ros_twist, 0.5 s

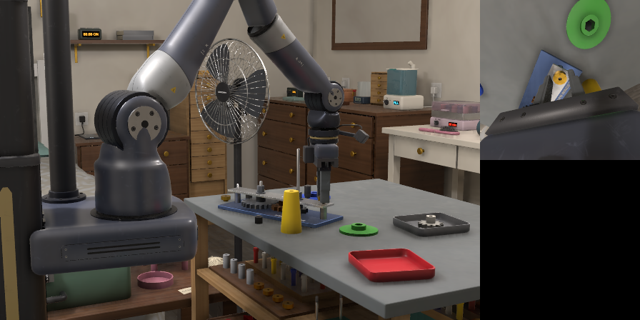R 507 116 65, 0 0 -100, -26 -96 0, 33. Base. Camera -139 -1289 389, 30 94 -16, 95 -30 -1

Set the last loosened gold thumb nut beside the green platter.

twist: {linear: {x: 0.000, y: 0.000, z: 0.000}, angular: {x: 0.00, y: -0.02, z: -2.11}}
gripper: {position: 0.033}
cmd_vel: {linear: {x: 0.000, y: 0.000}, angular: {z: 0.000}}
